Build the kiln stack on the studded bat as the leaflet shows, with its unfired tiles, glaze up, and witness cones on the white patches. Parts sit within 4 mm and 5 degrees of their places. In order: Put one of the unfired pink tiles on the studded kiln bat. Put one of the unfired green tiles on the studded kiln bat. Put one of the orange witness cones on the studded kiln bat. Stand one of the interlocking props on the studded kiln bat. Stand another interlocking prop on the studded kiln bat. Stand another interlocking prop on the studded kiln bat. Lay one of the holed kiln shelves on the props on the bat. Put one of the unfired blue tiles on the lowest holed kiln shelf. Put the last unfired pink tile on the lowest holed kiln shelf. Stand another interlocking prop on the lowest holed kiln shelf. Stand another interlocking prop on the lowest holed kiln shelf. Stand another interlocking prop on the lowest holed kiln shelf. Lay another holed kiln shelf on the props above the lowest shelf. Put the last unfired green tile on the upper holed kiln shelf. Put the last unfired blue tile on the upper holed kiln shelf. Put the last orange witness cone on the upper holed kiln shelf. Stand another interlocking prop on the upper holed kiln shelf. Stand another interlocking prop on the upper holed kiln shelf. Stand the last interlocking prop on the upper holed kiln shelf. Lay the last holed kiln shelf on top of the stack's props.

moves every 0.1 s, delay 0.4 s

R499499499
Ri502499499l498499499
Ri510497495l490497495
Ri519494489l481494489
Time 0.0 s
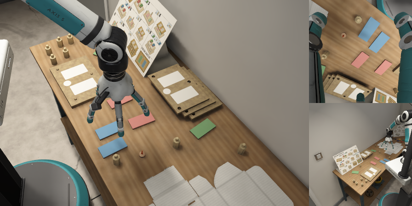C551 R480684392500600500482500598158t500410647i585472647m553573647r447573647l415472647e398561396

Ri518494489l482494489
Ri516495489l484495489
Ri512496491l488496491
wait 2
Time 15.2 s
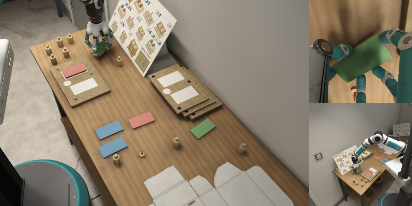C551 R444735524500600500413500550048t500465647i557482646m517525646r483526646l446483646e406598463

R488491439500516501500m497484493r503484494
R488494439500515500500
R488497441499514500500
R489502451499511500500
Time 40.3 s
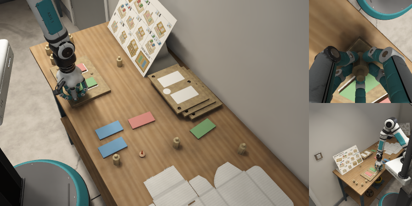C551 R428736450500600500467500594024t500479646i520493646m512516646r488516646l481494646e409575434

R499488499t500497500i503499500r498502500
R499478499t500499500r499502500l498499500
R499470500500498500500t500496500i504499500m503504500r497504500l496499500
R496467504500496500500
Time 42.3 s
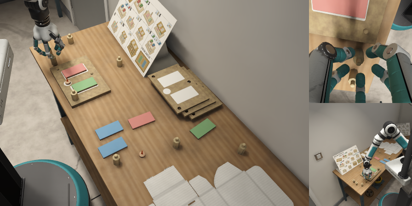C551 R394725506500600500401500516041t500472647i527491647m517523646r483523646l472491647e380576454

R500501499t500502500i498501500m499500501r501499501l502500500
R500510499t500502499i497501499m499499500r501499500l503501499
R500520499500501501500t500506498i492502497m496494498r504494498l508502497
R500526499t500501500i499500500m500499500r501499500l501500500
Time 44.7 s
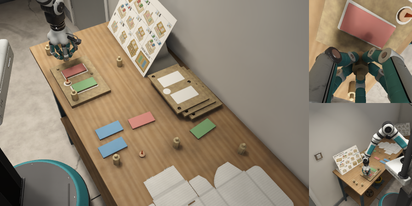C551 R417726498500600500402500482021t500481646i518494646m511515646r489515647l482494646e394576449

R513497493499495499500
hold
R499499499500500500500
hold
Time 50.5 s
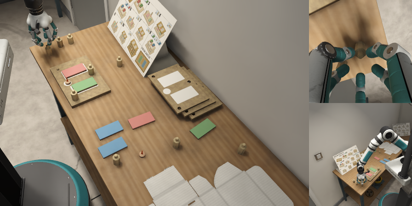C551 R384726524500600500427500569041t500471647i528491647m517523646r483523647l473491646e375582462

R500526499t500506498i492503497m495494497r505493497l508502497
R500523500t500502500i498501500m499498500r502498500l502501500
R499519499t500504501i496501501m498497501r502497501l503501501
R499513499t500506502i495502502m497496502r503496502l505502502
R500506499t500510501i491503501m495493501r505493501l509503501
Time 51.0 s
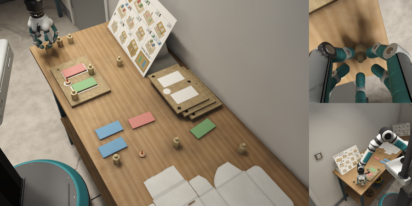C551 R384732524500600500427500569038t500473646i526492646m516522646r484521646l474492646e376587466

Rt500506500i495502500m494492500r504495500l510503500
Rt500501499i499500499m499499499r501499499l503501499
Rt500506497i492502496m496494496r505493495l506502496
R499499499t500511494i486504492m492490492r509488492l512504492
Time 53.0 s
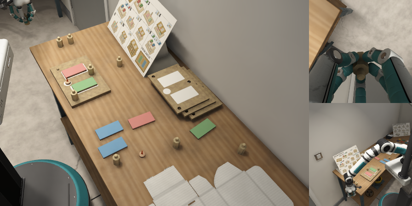C551 R349722563500600500481501598021t500482647i518494647m511515647r489515647l483495647e356606478

hold
hold
hold
B502496500
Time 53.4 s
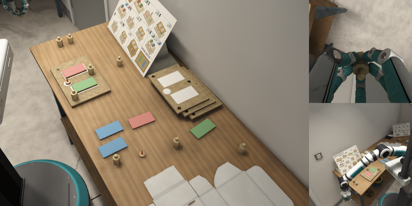C551 R342720571500600500489500599021t500482647i518494647m511515647r489515647l483495647e354611480

B506488500
B511478500
B516469501
B520461501
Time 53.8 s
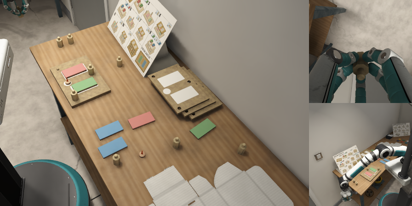C551 R342720571500600500489500599021t500482647i518494647m511515647r489515647l483495647e355611479

B524454501
B526448500
B529444501
B530441501
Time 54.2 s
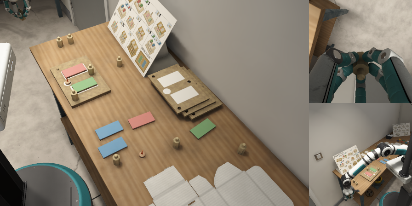C551 R349720561500600500489500599021t500482647i518494647m511515647r489515647l483495647e363610468

Ri484506491m490487491l515504492 B532439501
B532438500
B532438501
B530440501
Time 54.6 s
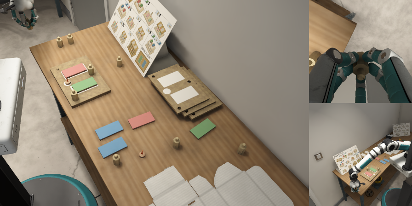C551 R364720541500600500488500599021t500482647i518494647m511515647r489515647l483495647e379610448

B529443501
B526448501
B523454501
B520461500
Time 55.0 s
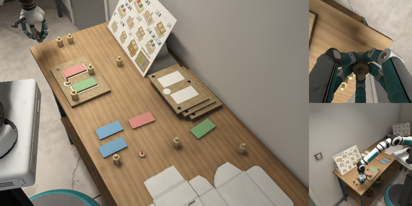C551 R382720518500600500488500599021t500482647i518495647m511516647r489515647l483494647e397611424

B516469500
B512477500
B507486500
hold
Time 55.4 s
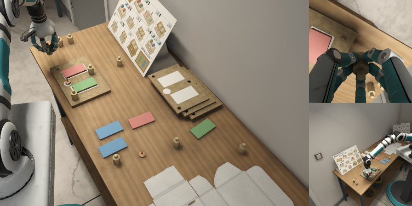C551 R396720499500600501488499599021t500482647i518495647m511516647r489515647l483494647e410611407

R499499499
hold
hold
hold
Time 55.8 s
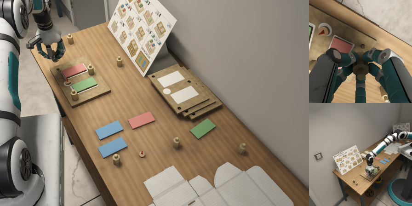C551 R402720491500600501488499599021t500482647i518495647m511516647r489515647l483494647e415611401

hold
hold
hold
R497503502500507500500
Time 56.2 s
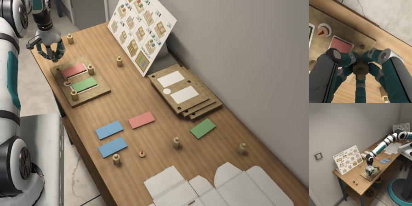C551 R402720492500600500488500599021t500482647i518495647m511516647r489515647l483494647e415610401

R494506505500513500500
R494506503499510500500
hold
R500498499
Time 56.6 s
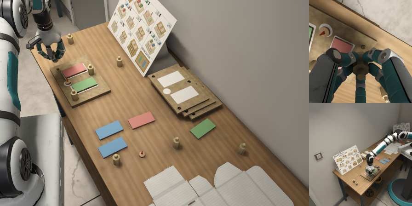C551 R402720492500600500489500599021t500482647i518495647m511516647r489515647l483494647e415611401

hold
hold
hold
R501509499501501500500
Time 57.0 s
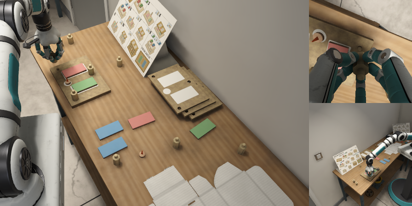C551 R400723493500600499501501600021t500482647i518495647m511516647r489515647l483494647e414615402

R502520499
R502525499501502500500
R502523499
R501516499
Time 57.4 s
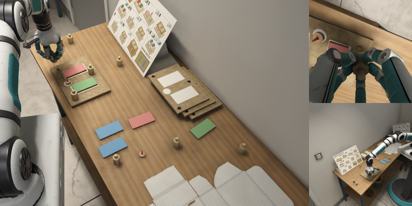C551 R400724493500600500501500600021t500482647i518495647m511516647r489515647l483494647e414615402

R501509499
R501505499
R501504498
R500502499
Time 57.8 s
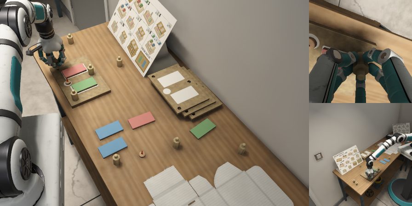C551 R401734493500600501503499600021t500482647i518495647m511516647r489515647l483494647e414621404

hold
hold
R501501498t500508496i488504494m493489494r508489493l511504494
R501502498t500503499i496502498m498496498r503496498l504501498
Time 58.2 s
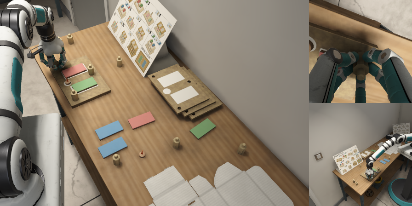C551 R401735493500600501503499600021t500482647i518495647m511516647r489515647l483494647e414622404

Rt500499500i501500500m500501500r500501500l499500500
hold
Rt500499500m500501500r499501500l499500500
Ri501500500
Rt500497500i502499500m502502500r498502500l497499500
R500497499t500493499i506497499m504505499r496506499l493498499
R500486499m505505499r496505499
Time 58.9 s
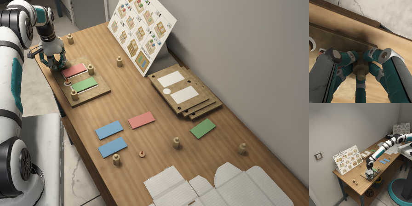C551 R401736493500600501503499600025t500480647i520494647m512517647r488517648l481494647e414623404

R501474499i504498500m503503500l496498500
R504466498500498500500r499501500
R510466496499495500500
R527472492500489500500
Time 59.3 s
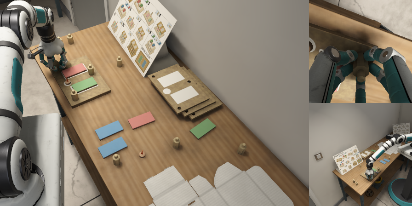C551 R401736493500600501503499600033t500475647i523493647m514520647r486520647l477493646e414621404

R546481487500482500500
R559490484500477500500
R564495482499473499500
R566499482499470499500
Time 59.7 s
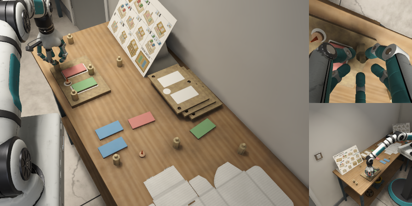C551 R404722493500600501497499600039t500473646i526491647m516522647r484522647l474491647e417611401

R565501482500467500500
R565503482500466500500
R565503482500465499500
R565504482500463499500
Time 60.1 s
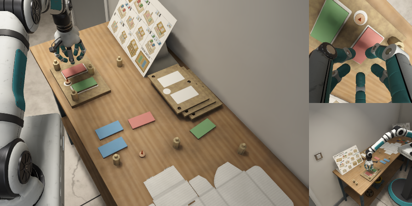C551 R429719486500600500463500593039t500473646i526491647m516522647r484522647l474491647e429602398

R565504482500463499500
R565504482500463499500
R564503482500464499500
R564503482499465499500
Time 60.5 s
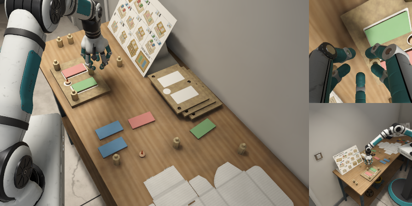C551 R457720479500600501423499563039t500473646i526491647m516522647r484522647l474491647e443600395

R564503482499465500500
R564504482500467500500
R564503482501470499500
R562503483500473499500
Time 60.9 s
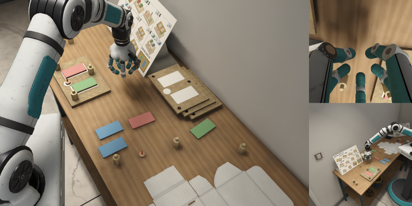C551 R485722472500600500401500515039t500473646i526491647m516522647r484522647l474491647e456603392

R558502484500476499500
R545502487500482500500
R531501490500489500500
R515500495500495499500
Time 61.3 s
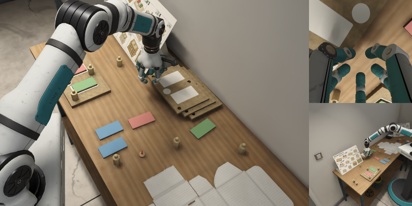C551 R512724465500600500405500469039t500473646i526491647m516522647r484522647l474491647e470610389

hold
hold
hold
hold
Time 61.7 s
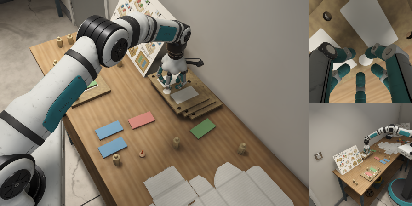C551 R530726460499600499414499448038t500473646i526491647m516522647r484522647l474491647e477616387

hold
hold
R498498498
hold
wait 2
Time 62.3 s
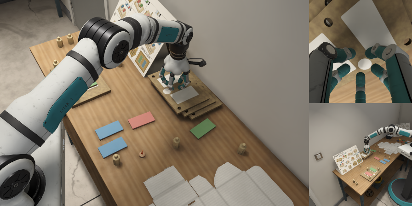C551 R531726460500600499415500448038t500473646i526491647m516522647r484522647l474491647e476616387

Rt500497502i504499501m501502501r498502501l495499502
Rt500482506i523493506m510514505r489515505l480494505
Rt500462506i548484503m523532505r477532505l442481500
Rt500450500i568478491m529540500r471540500l424475485
Rt500458495i558481483m527538495r473537495l436479479
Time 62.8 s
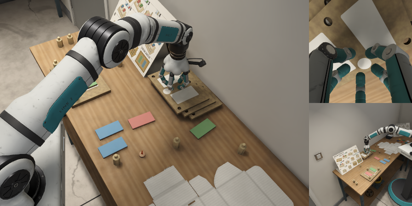C551 R530725460500600499415500448039t500472647i526491647m517522647r484522647l474491647e476616387

Rt500472494i537488483
Rt500486496i517495489r491512496l485495488
Ri512496490
Ri509497493l497499497
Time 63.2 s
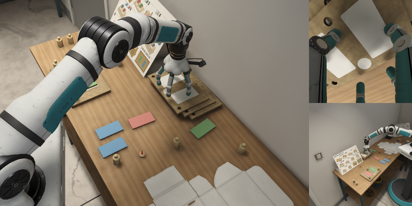C551 R530725460500600499415500448136t500422650i590471645m544561651r456561650l403468641e476616387

Rt500503500m500500499r501500500
R499498502t500507500m498497500r503497500
R500498507501500500500m497496500r503496500
R500498507t500505500m497496500r502496500
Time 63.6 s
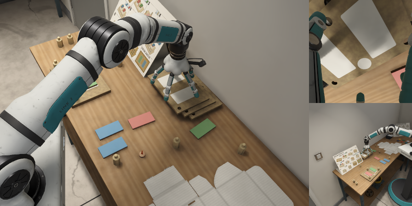C551 R530725460500600499415500448158t500409646i610464632m552573647r447572647l391464632e476616387

Rm499498500r500499500
Rt500503501i499500501m499498501r502497501l499500499
Rt500499500i500501500m499499500r501499500l498500498
R499499499t500500501i500501500
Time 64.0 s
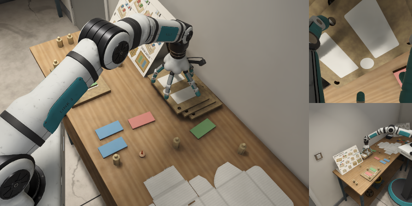C551 R531725463500600500415500448152t500416647i613463629m549568647r451568647l389464631e476618388

R499502499t500499499i500500499m501501499r499501499l497499497
R499505499500501500500t500501500i502499498m500499500r500499500
R499506499t500511502i501499499m495492502r506492502l499499499
R499506499t500501500i503499497m500499500r501500500l497499497
